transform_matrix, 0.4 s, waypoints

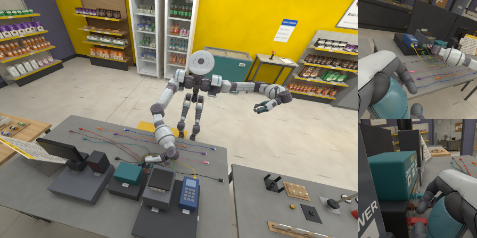R 1057 -243 35, 59 -30 -75, -16 -95 25, 8, tips 21 38 133, 27 77 136, 9 56 80. L 442 521 345, -20 -73 -65, -97 26 1, 10, tips 24 -36 133, 26 -80 135, 9 -55 93. Base. Camera 1491 18 1013, -74 -9 -67, -20 98 9
right matrix: 0.793 -0.164 0.587 1.057 0.023 -0.954 -0.298 -0.243 0.609 0.250 -0.753 0.035; gripper: 0.008; thumb: 0.021 0.038 0.133; index: 0.027 0.077 0.136; middle: 0.009 0.056 0.080
left matrix: -0.162 -0.965 -0.204 0.442 -0.626 0.261 -0.735 0.521 0.763 0.009 -0.647 0.345; gripper: 0.010; thumb: 0.024 -0.036 0.133; index: 0.026 -0.080 0.135; middle: 0.009 -0.055 0.093
base: 0.000 0.000 0.000

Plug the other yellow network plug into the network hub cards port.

right matrix: 0.784 -0.011 0.620 1.035 0.121 -0.978 -0.170 -0.229 0.608 0.209 -0.766 0.061; gripper: 0.007; thumb: 0.023 0.038 0.133; index: 0.026 0.078 0.135; middle: 0.009 0.055 0.091
left matrix: -0.163 -0.965 -0.204 0.441 -0.626 0.261 -0.735 0.521 0.763 0.008 -0.647 0.346; middle: 0.009 -0.055 0.092
